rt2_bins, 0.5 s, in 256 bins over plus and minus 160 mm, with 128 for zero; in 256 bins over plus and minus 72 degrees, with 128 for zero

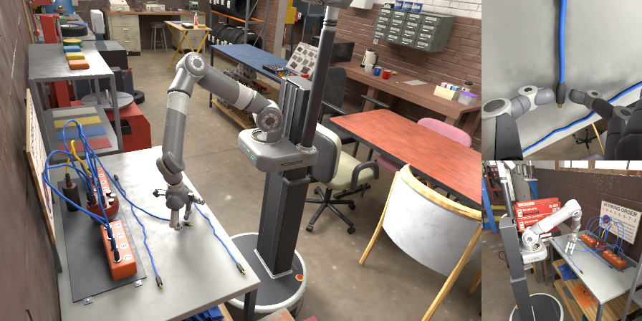R 495 184 12, -15 4 -99, -65 -76 7, 22, tips 0 -24 158, 30 125 157, 0 21 160, -30 123 159. Base. Camera 764 1181 904, -39 -77 -50, -91 41 7

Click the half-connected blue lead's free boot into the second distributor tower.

0 128 128 121 128 128 128 228 128 131 129 128 128 128 128 125 128 128 128 128 128 128 128
